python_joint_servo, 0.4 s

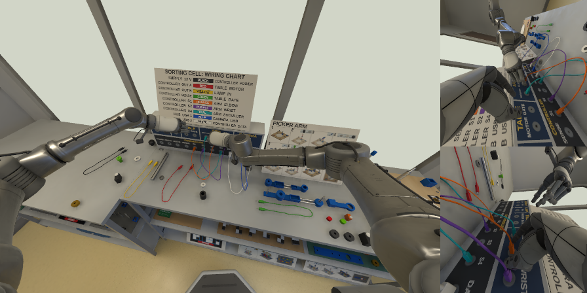R joints 61 39 -86 90 -15 -26 41, 744 0 962, 78 0 -63, 16 97 20, 25, tips 13 19 135, 16 74 135, 7 47 80, -11 44 71. L joints 52 57 -48 98 108 -38 -85, 727 165 1040, 61 -32 -72, 25 95 -21, 17, tips 15 -28 134, 16 -74 136, 7 -47 80, -11 -43 71. Torso joints 797. Base. Camera 139 -1 1499, 72 -3 -70, -3 -100 0
right.servo_j([1.064, 0.677, -1.493, 1.564, -0.268, -0.453, 0.721])
right.gripper.move(0.025)
right.move_thumb(0.013, 0.019, 0.135)
right.move_index(0.016, 0.074, 0.135)
right.move_middle(0.007, 0.047, 0.080)
right.move_ring(-0.011, 0.044, 0.071)
left.servo_j([0.900, 1.002, -0.836, 1.713, 1.890, -0.668, -1.489])
left.gripper.move(0.017)
left.move_thumb(0.015, -0.028, 0.134)
left.move_index(0.016, -0.074, 0.136)
left.move_middle(0.007, -0.047, 0.080)
left.move_ring(-0.011, -0.043, 0.071)
torso.move(0.797)
base.move(0.000, 0.000, 0.000)

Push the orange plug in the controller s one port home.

right.servo_j([1.077, 0.691, -1.507, 1.613, -0.250, -0.498, 0.719])
right.gripper.move(0.020)
right.move_thumb(0.015, 0.025, 0.135)
right.move_index(0.016, 0.074, 0.136)
left.servo_j([0.899, 1.003, -0.836, 1.714, 1.890, -0.667, -1.488])
left.move_thumb(0.015, -0.027, 0.134)
left.move_index(0.016, -0.073, 0.136)
